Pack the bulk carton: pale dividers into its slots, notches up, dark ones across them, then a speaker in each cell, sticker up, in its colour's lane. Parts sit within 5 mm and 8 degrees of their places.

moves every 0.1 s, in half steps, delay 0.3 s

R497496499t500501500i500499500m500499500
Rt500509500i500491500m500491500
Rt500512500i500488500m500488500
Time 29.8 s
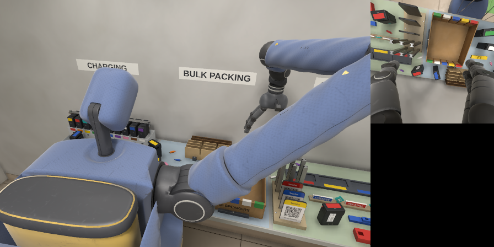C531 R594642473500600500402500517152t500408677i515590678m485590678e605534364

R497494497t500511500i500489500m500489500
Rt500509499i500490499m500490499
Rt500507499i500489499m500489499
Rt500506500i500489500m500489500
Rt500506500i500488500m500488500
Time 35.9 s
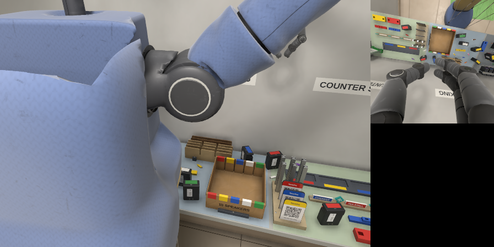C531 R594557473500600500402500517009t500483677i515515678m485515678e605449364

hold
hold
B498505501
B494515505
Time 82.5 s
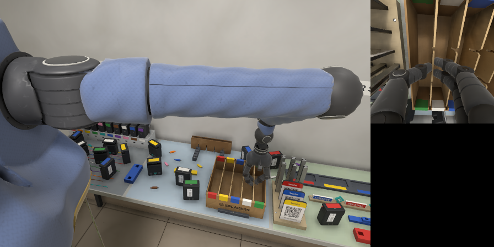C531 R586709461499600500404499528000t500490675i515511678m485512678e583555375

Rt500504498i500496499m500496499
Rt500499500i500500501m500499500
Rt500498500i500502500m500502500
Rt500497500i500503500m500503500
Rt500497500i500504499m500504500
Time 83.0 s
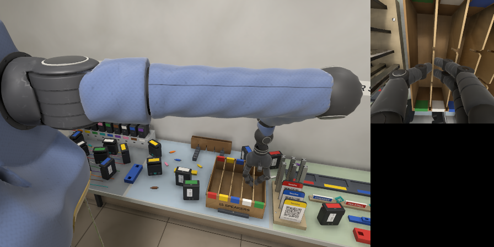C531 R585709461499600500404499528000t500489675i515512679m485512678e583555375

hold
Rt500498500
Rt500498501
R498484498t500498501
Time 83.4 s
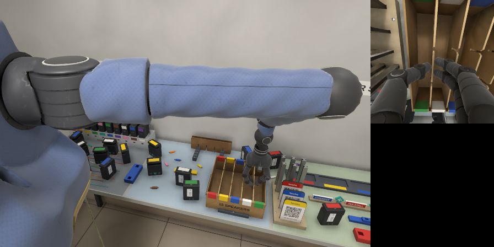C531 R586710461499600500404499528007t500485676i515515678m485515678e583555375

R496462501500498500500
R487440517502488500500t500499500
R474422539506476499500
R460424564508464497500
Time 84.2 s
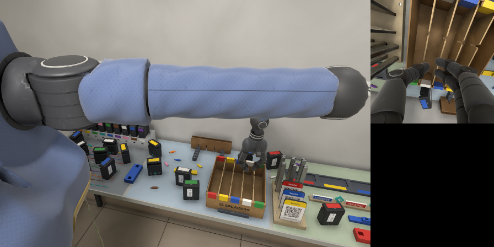C531 R578692475500600505400500501011t500483676i515516678m485516678e583553376

R437494602510442490500e485498588
R436496600510440488500e481496589
R437494604510440488500e477500589
R437496602510442486500e475502588
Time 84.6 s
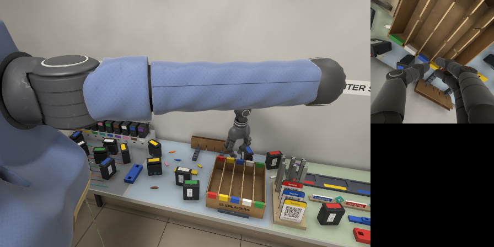C531 R565690499503599512410508458011t500483676i515516678m485516678e580553393

R439496602509444484500e471500588
R440496600509444484500e465502591
R440496598509446484500
R447496582507454484500
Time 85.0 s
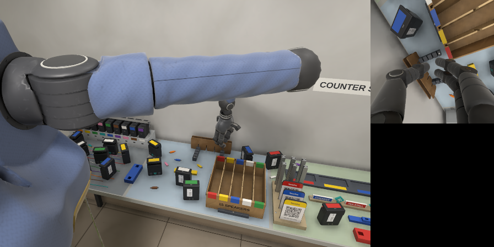C531 R552690522506598520438520424011t500483676i515516678m485516678e575553413

R462496559506466489500
R480496534505480493500
R492496510
hold
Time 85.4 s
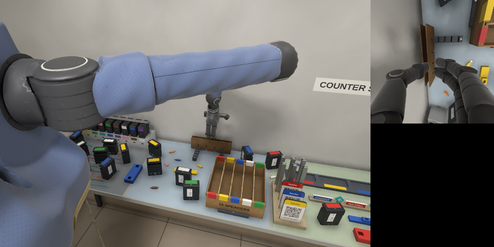C531 R542689540508596526468527409011t500483676i515516678m485516678e569552426

hold
R499518504
R500544512
R503564516
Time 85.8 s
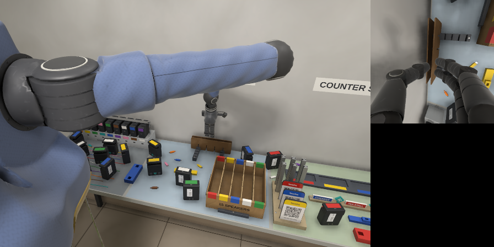C531 R541689543508596528474529408011t500483676i515516678m485516678e567552430

R503570516
R501556508
R498534500
R499520496e490512514
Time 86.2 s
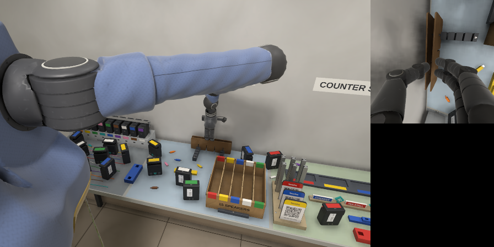C531 R542703547508596528474529408011t500483676i515516678m485516678e563559436

R497516496
R496508499
hold
hold
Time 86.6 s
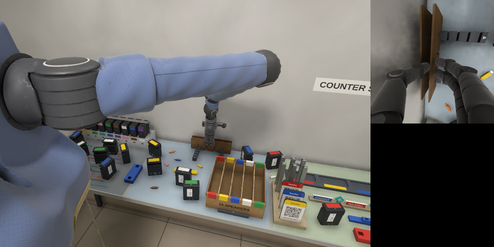C531 R542709547508596528474529408011t500483676i515516678m485516678e562561438

R500496498
hold
hold
hold
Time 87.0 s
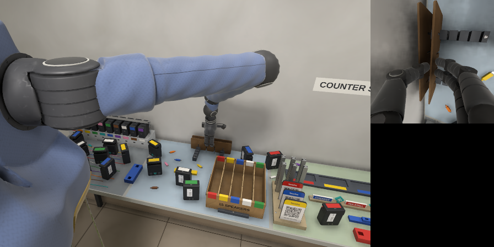C531 R542710547508596528474529408011t500483676i515516678m485516678e562562439

Rt500504500i500496500m500495500
Ri500495500m500494500
Rt500504500i500495500
Rt500504500i500495500m500494499
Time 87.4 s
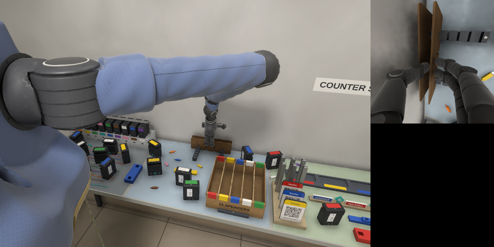C531 R542710547508596528474529408009t500483676i515516678m485515678e562562439

Rt500499500i500495500m500499499
Rt500502499i500498499m500497499
Rt500506497i500496498m500495498
Rt500511495i500495497m500493497
R498494498i500494497m500493497
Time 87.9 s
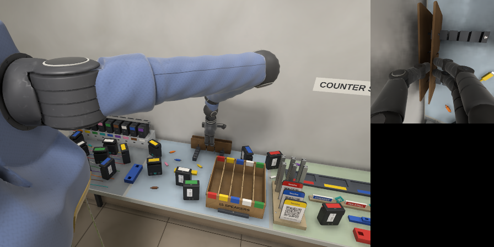C531 R542710547508596528474529408003t500486677i515511679m485511679e562562439

R498478498t500510496
R497458496498500500500i500494497m500493497
R495442485490500502500
R492430475483500505500
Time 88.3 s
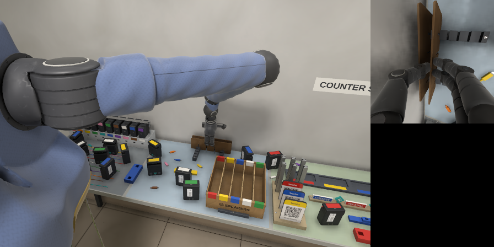C531 R542710547508596528474529408001t500487676i515510678m485510678e562561438

R491416471481500505500
R496406466482500503500e505456493
R509418435486500502500e524462463
R524440402490500502500e540474426
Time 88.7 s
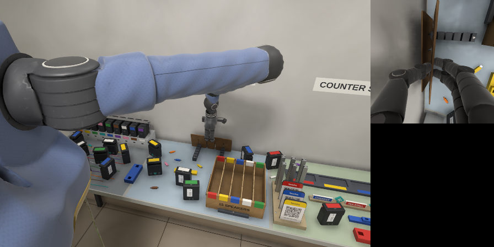C531 R541697544505598520473521406000t500489675i515511678m485510678e564554436

R535466378492500501500e545490407
R535484374492500503500e544500401
R535496376492500503500e536504402
R535500376492500501500
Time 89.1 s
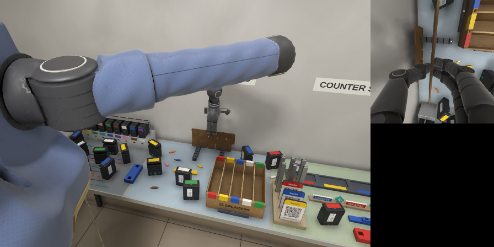C531 R543683531504599513473514405000t500489675i515511678m485510678e569548426

R531500377492500501500
R533500374492500501500
R535502374492500501500
R535502374492500501500t500507497i500492497m500492497
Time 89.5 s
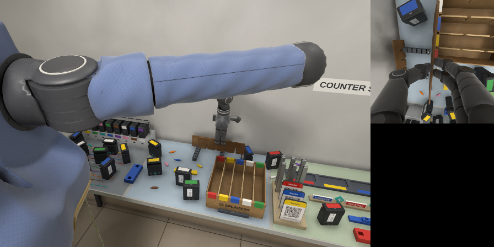C531 R552682501502600509473509404000t500489675i515511678m485510678e580549396

R532500381492500501500
R531500387492500501500
R523500411494500501500
R516500438496500501500
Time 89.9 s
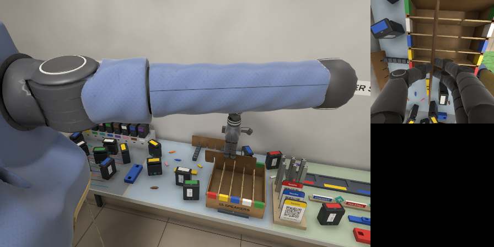C531 R558682477501600504473505404000t500489675i515511678m485510678e583552377

R507498470e498508476
R501498492e499506494
Re499504504
hold
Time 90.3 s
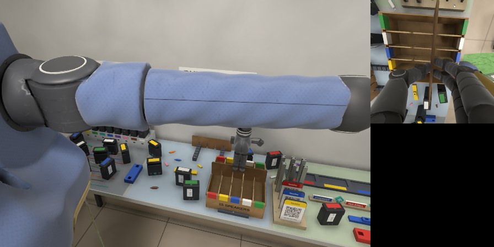C531 R564683456500600501473501404000t500489675i515511678m485510678e583555358

hold
R494506499493498497500
R490516502489498496500
R490524504491498495500
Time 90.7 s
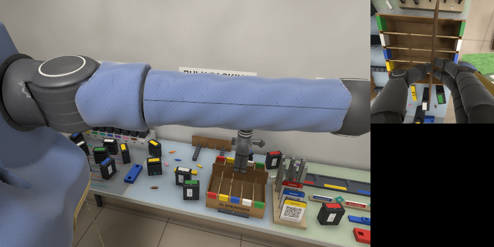C531 R564683456500600500473500404000t500489675i515511678m485510678e583555358

R492526501495500497500
R492516499
R491506497500500502500
R497512494503500506500
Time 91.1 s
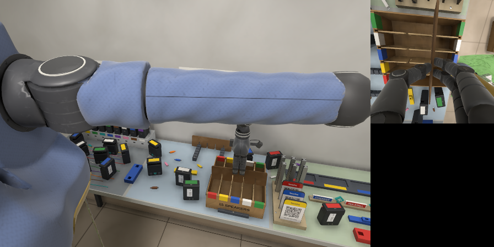C531 R563688456503600494474495404000t500489675i515511678m485510678e583554368

R505520495503500508500
R504514497503500506500
R500502500
hold
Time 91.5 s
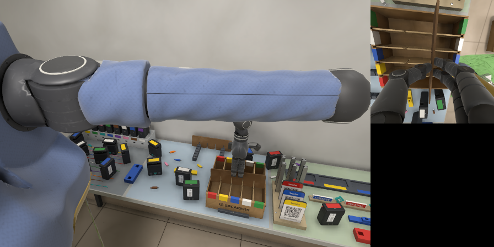C531 R563692456500600495474495404000t500489675i515511678m485510678e583554368

R498496498500500500500
hold
R498500498
R498516498
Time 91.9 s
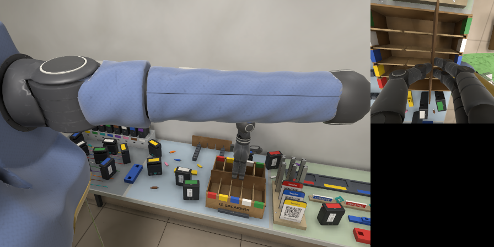C531 R563693456498600495474495404000t500489675i515511678m485510678e583554368

R498534498
R498546498
R499546496
R499536496
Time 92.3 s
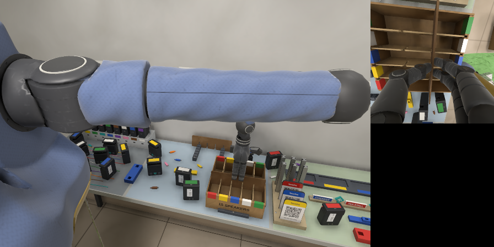C531 R563696457498600495474495404000t500489675i515511678m485510678e583554369

R498522498
R497508496
hold
R498496498
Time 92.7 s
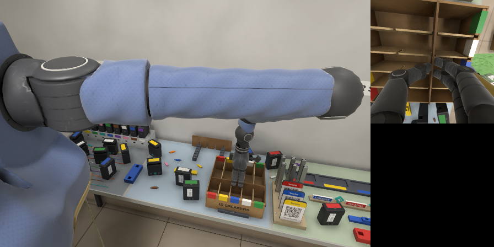C531 R564706456498600495474495404000t500489675i515511678m485510678e583555375

hold
Rt500506498
hold
Rt500503499i500496498m500496498
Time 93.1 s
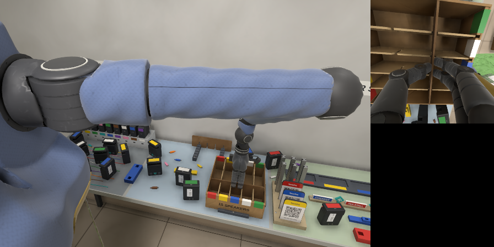C531 R564706456498600495474495404000t500489675i515511678m485510678e583555375

Rt500501500i500501500m500501500
Rt500499500i500502500m500502500
Rt500497500i500503500m500503500
hold
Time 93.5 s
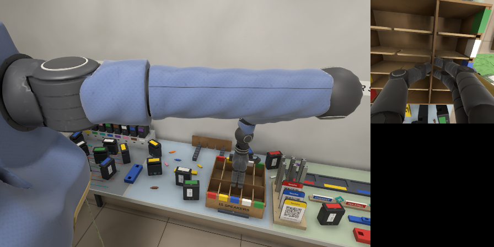C531 R564706456498600495474495404001t500488676i515511678m485511678e583555375

hold
Rt500499500i500502500m500502500
Rt500499500m500502500
Rt500498500
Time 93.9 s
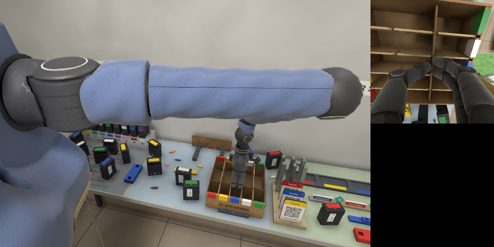C531 R564706456498600495474495404006t500485676i515514678m485514678e583555375

hold
Rt500499501
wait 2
R496476503t500496500i500504500m500504500
R496454511502500500500
R488438535508500499500i500503500m500503500
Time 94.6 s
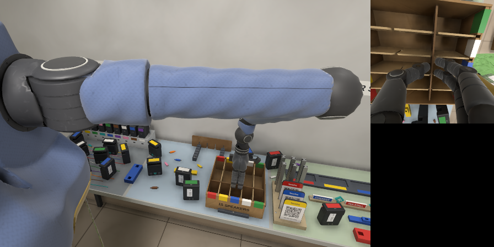C531 R564706456498600495474495404010t500483677i515515678m485515678e583555375

R480436560513500496500
R472446586517500495500
R467464603519500495500
R468480609519502495500
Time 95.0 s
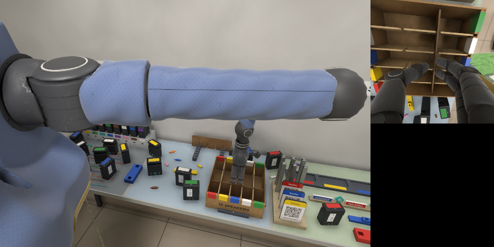C531 R562697462499600500474500403017t500480677i515519678m485519678e583554372

R468490609521502494500
R468494607523500494500
R468496607525500494500
R466496607525500494500
